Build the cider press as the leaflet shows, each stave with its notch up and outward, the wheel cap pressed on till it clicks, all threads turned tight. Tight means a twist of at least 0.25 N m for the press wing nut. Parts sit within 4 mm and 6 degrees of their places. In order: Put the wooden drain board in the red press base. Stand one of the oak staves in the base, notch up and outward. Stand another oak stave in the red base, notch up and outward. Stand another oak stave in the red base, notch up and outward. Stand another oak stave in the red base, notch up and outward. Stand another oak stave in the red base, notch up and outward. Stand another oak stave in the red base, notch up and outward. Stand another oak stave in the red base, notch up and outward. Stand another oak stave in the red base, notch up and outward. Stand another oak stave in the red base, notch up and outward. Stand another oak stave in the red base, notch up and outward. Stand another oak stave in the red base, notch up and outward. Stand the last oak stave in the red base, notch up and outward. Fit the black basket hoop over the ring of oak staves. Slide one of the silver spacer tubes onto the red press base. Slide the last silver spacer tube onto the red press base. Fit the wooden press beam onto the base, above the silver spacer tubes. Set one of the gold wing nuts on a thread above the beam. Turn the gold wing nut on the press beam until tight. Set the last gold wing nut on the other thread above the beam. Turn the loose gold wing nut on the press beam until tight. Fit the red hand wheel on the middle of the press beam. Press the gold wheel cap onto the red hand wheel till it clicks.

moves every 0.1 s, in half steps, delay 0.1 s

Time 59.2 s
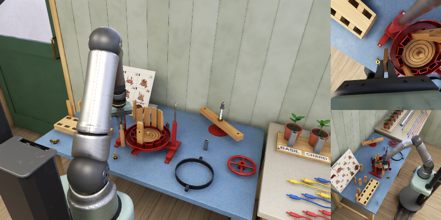C531 R450666500500600500594500534009e457546433

R516388502500502500500
R536394506499504502500
R570420514499508502500
R597450521500512500500
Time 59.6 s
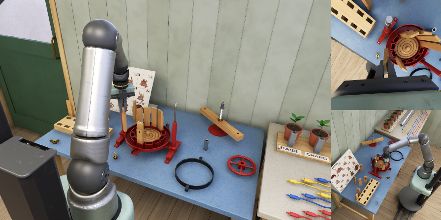C531 R459643502500600500595500531009e459541423

R613478526498516499500
R617498525500516500500
R617516525501516498500
R612528523501514498500
